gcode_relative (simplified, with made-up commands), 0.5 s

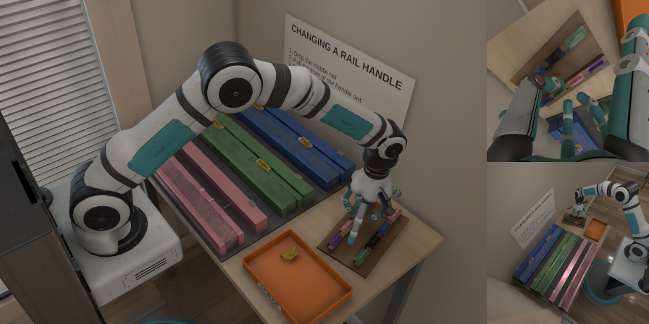R 629 -220 63, -2 4 -100, -17 99 4, 32, tips 0 -25 147, 111 -36 131, 14 19 146, -14 19 147, -110 -35 132. Base. Camera -37 -654 942, 41 60 -68, 81 -58 -3

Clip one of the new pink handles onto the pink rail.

G91 G1 X62.2 Y-21.0 Z-12.6 A0.7 B0.0 C3.7 S32.2
M100 (little) -0.5 -1.0 -0.5
